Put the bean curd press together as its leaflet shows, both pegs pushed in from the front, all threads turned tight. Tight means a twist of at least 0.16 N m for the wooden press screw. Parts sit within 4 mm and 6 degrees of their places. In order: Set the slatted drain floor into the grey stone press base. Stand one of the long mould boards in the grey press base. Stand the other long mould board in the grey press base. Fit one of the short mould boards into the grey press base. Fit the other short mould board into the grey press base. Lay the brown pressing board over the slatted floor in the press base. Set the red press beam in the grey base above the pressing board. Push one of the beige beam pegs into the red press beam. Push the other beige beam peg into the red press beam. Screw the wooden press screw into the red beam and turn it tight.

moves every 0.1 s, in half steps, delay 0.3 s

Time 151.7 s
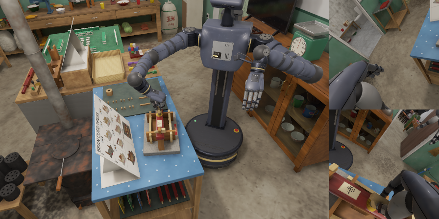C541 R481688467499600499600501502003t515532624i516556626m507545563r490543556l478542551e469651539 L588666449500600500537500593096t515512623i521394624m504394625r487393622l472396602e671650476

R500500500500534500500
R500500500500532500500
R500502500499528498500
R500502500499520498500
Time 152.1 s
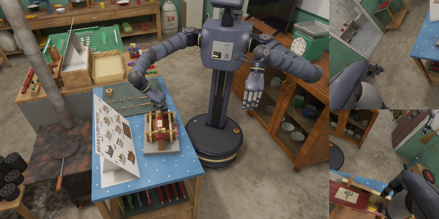C541 R481688467499600499598501479003t513532624i516556626m507545563r490543556l478542551e464652546 L588666449500600500537500593096t515512623i521394624m504394625r487393622l472396602e671650476

R500500500500512500500t505514495
R500500500500506500500
hold
R500500500
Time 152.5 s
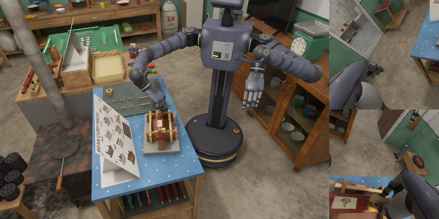C541 R481688467499600499593500462003t513532624i516556626m507545563r490543556l478542551e462653550 L588666449500600500537500593096t515512623i521394624m504394625r487393622l472396602e671650476

hold
hold
hold
R500502500
hold
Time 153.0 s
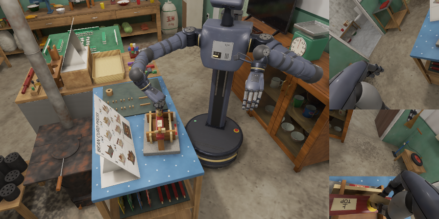C541 R481688467499600499592500460003t513532624i516556626m507545563r490543556l478542551e461653550 L588666449500600500537500593096t515512623i521394624m504394625r487393622l472396602e671650476

hold
R496498502t503507498i501494498
R496492505t501500500i500499500
R499492510t500498500i500501500
R506494515t500497500i500502500
R509498516t500496500i500503499
R512500514t501493500i499511499m500500502r500499502l500499501
R518500508t501485500i499519499m500500504r500496503l501497503
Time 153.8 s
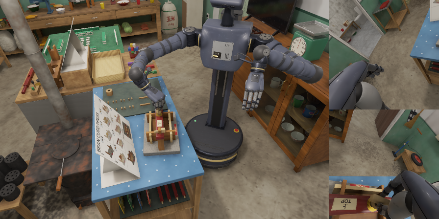C541 R481688467499600499592500460005t513531624i516557626m507545563r490543556l478542551e461653551 L588666449500600500537500593096t515512623i521394624m504394625r487393622l472396602e671650476

R522500504t501478500i499524500m500499504r500499505l500498505
R529502498t502480500m500499507r500499504
R533502494t501491500m500499507r500501505l500500502
R533502482t500501500r500499505l501500502
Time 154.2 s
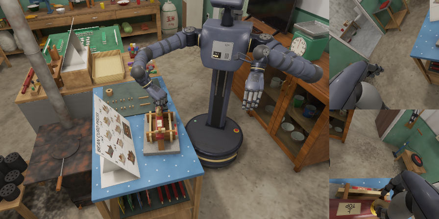C541 R484687470499600499592500460024t514519624i515571625m507545566r490541558l479539553e459654554 L588666449500600500537500593096t515512623i521394624m504394625r487393622l472396602e671650476

R532502471t500505500
R525500462t499507500m499500501r500500502
R513500457t498508500r500500501l500500502
R495500457t495508500
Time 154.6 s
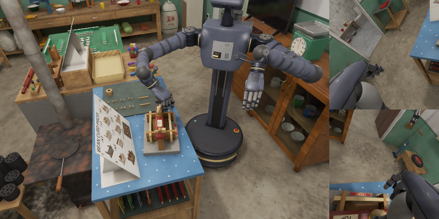C541 R491688468499600500592501460045t516504624i515584625m507543573r490540564l479539556e461655550 L588666449500600500537500593096t515512623i521394624m504394625r487393622l472396602e671650476

R481500465m500500501l500500502
R470502478t494502500
R464502492
R464502508t496497500e493490504
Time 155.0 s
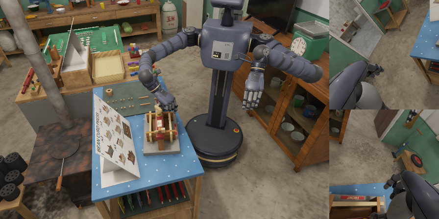C541 R492688459499600500591500460036t518513624i515584625m506543574r490540566l479539559e467654542 L588666449500600500537500593096t515512623i521394624m504394625r487393622l472396602e671650476

R468502522t498495500
R479502532t499494500
R490502540t501493500
R506502540t502493500
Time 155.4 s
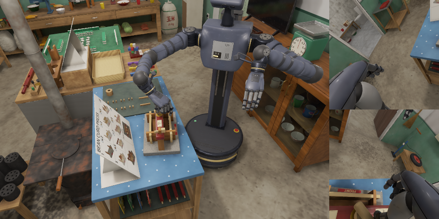C541 R486688458499600500592500460033t513516624i515584625m506543575r490540566l479539559e467652542 L588666449500600500537500593096t515512623i521394624m504394625r487393622l472396602e671650476

R521502534t504495500
R533500523t505497500
R538500511t505499501
R539502497t505502501
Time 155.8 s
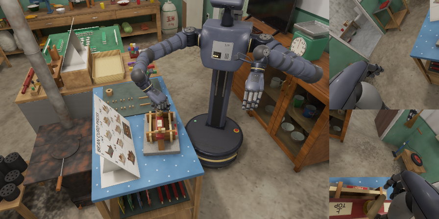C541 R484689466499600499592500460041t510508624i515584625m506543575r490540566l479539559e461654551 L588666449500600500537500593096t515512623i521394624m504394625r487393622l472396602e671650476

R536502483t504504501
R527500470t503506500
R516500462t501507500
R500502462t499507500
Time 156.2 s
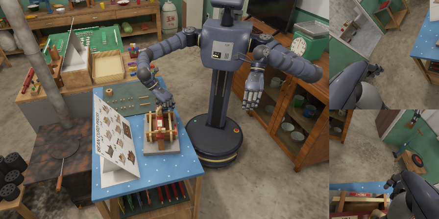C541 R492689468499600499592501460046t515503624i515584625m506543575r490540566l479539559e461655550 L588666449500600500537500593096t515512623i521394624m504394625r487393622l472396602e671650476

R484502463t498507500
R471502472t496505500
R462502484
R459502500t495499500e497486499
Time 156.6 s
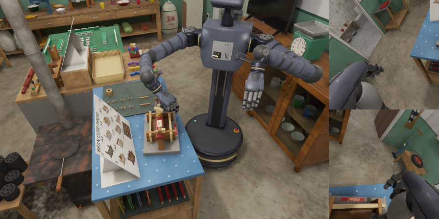C541 R494689460499600500591500460039t520510625i515584625m506543575r490540566l479539559e466655543 L588666449500600500537500593096t515512623i521394624m504394625r487393622l472396602e671650476

R462502514t495496500e488492516
R470502528t496495500
R482502537t498493499
R497502540t500493499
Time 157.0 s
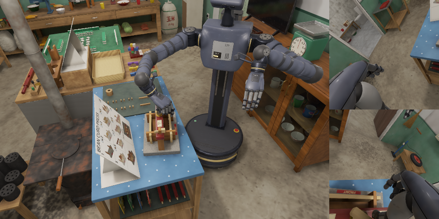C541 R488690457499600499592500460033t517516624i515584625m506543575r490540566l479539559e467653541 L588666449500600500537500593096t515512623i521394624m504394625r487393622l472396602e671650476

R510502540t502494500
R523500531t504496500
R534500520t505498501
R540502506t505500501
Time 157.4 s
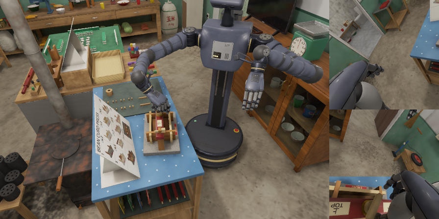C541 R484690464499600499592500460038t511511624i515584625m506543575r490540566l479539559e463654548 L588666449500600500537500593096t515512623i521394624m504394625r487393622l472396602e671650476

R541502492t504502501
R535500477t504505500
R523500467t502507500
R509500461t501508500
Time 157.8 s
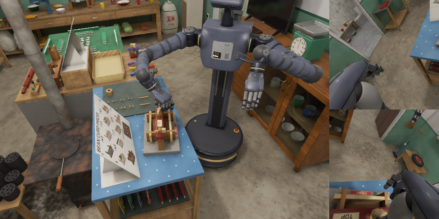C541 R490691469499600499592501460045t513504624i515584625m506543575r490540566l479539559e460656552 L588666449500600500537500593096t515512623i521394624m504394625r487393622l472396602e671650476

R495502462t499507500
R480502468t497506500
R469502476
R460502490
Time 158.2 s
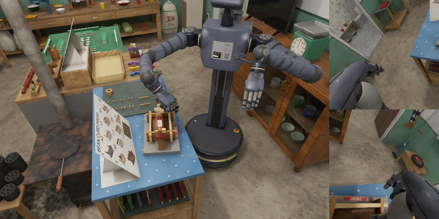C541 R495691462499600500592500460042t519507624i515584625m506543575r490540566l479539559e464656546 L588666449500600500537500593096t515512623i521394624m504394625r487393622l472396602e671650476

R459502504t496498500e495488503
R465502519t497495500e484492518
R471502530t498494500
R483504536t500492500
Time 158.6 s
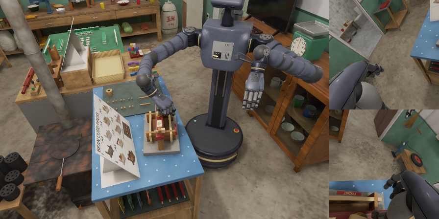C541 R488691457500600499592500460033t517515624i515584625m506543575r490540566l479539559e467654542 L588666449500600500537500593096t515512623i521394624m504394625r487393622l472396602e671650476

R497504536t501493500
R507502530t502494500
R513500525t503496500
R516498516
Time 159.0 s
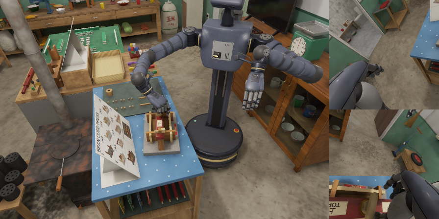C541 R483692463499600499592500460038t513511624i515584625m506543575r490540566l479539559e462655548 L588666449500600500537500593096t515512623i521394624m504394625r487393622l472396602e671650476

R515498510t504501501
R514498509t506503501
R513498507t507505501
R513498507t508507501
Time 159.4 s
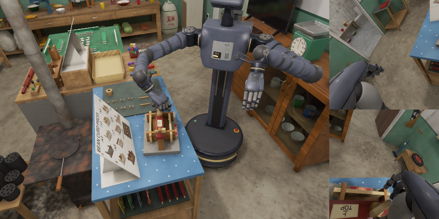C541 R485692468499600499592501460044t512504624i515584625m506543575r490540566l479539559e461656552 L588666449500600500537500593096t515512623i521394624m504394625r487393622l472396602e671650476

R512498505t508509501
Rt509511501
Rt509512501
Rt509514501
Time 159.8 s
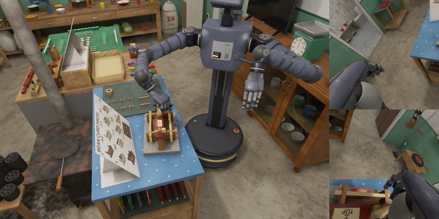C541 R487692469499600499592501460047t509502624i515584625m506543575r490540566l479539559e460656553 L588666449500600500537500593096t515512623i521394624m504394625r487393622l472396602e671650476

Rt509515500
Rt510516500
Rt510516500
Rt509517500
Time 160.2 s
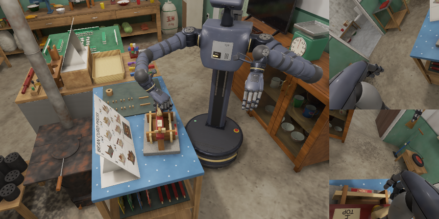C541 R487692469499600499592501460046t510503624i515584625m506543575r490540566l479539559e460656553 L587666449500600500537500593096t515512623i521394624m504394625r487393622l472396602e671650476

R510498501
R503498496t509518499
R495496491
R492492486t508517499
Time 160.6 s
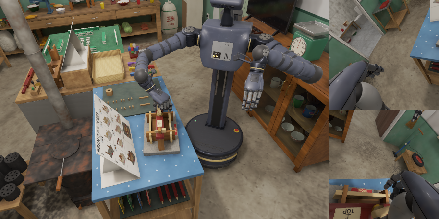C541 R486692469499600499592501460043t510505624i515584625m506543575r490540566l479539559e460656553 L587666449500600500537500593096t515512623i521394624m504394625r487393622l472396602e671650476

R490484485
R494460489t504511499
R502436499t502506499
R509424509t500498500
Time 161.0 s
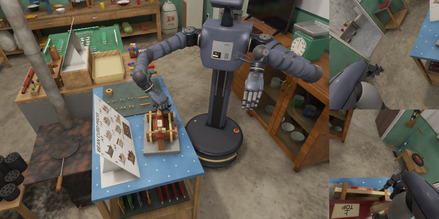C541 R484691467499600500592500460034t517515624i515584625m506543575r490540566l479539559e461655550 L588666449500600500537500593096t515512623i521394624m504394625r487393622l472396602e671650476

R516424516t496489501e493460504
R524430528t496488501e489466513
R531436540t497490501
R534442543
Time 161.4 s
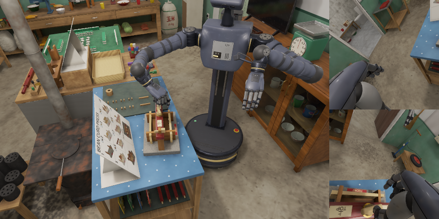C541 R484680467499600499592500460026t519522623i515584625m506543575r490540566l479539559e461651549 L588666449500600500537500593096t515512623i521394624m504394625r487393622l472396602e671650476

R535446540
R528460530
R518474520
R509486509
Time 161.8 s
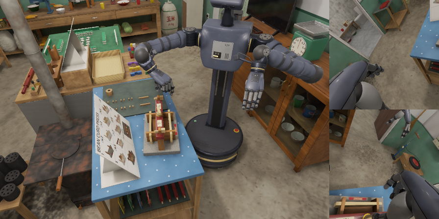C541 R491664476499600499592500460039t515509625i515584625m506543575r490540566l479539559e458644555 L588666449500600500537500593096t515512623i521394624m504394625r487393622l472396602e671650476

hold
hold
hold
hold
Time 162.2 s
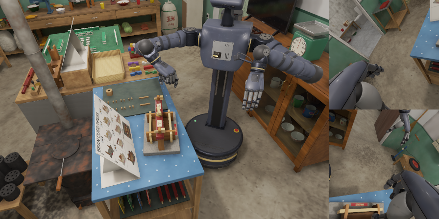C541 R495659479499600499592501460040t515509625i515584625m506543575r490540566l479539559e457643556 L588666449500600500537500593096t515512623i521394624m504394625r487393622l472396602e671650476

hold
hold
hold
hold
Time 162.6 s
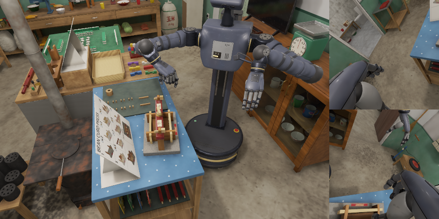C541 R495659479499600499592500460040t515509625i515584625m506543575r490540566l479539559e457643556 L588666449500600500537500593096t515512623i521394624m504394625r487393622l472396602e671650476

hold
hold
hold
hold
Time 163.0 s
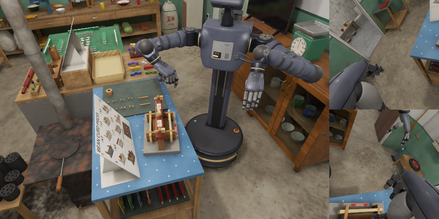C541 R495659479499600499592500460040t515509625i515584625m506543575r490540566l479539559e457643556 L588666449500600500537500593096t515512623i521394624m504394625r487393622l472396602e671650476

done
